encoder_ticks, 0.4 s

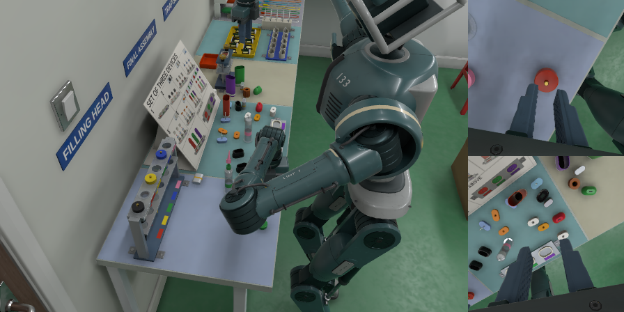R joints 132 72 -124 98 -77 96 44, 420 -420 317, -1 0 -100, -35 -94 0, 32. L joints 67 27 -102 123 60 -84 20, 278 56 61, 1 0 -100, -99 -17 -1, 20. Torso joints 452. Base. Camera 244 899 991, 12 -72 -69, -99 -16 0
3554,2870,640,3167,1174,3136,2546,32,2809,2352,891,3447,2732,1093,2273,20,452,0,0,2048

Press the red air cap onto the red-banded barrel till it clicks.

3554,2870,640,3167,1174,3136,2546,32,2776,2344,868,3405,2692,1126,2257,0,452,0,0,2048
